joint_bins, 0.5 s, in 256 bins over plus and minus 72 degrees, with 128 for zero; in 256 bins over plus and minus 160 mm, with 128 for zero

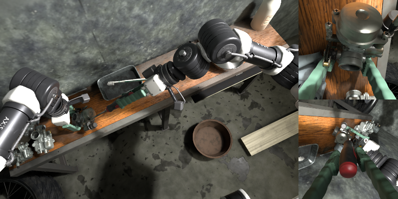R joints 117 18 -56 99 -65 -10 128, 686 102 194, 17 79 -59, -53 57 62, 26. L joints 150 27 -119 74 -71 15 -146, 761 315 30, 1 3 -100, -97 22 0, 42. Torso joints 42. Camera 421 102 805, 35 -11 -93, -42 -91 -5

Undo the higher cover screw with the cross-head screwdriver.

128 127 126 127 130 128 119 1 128 128 128 128 128 128 128 69 128
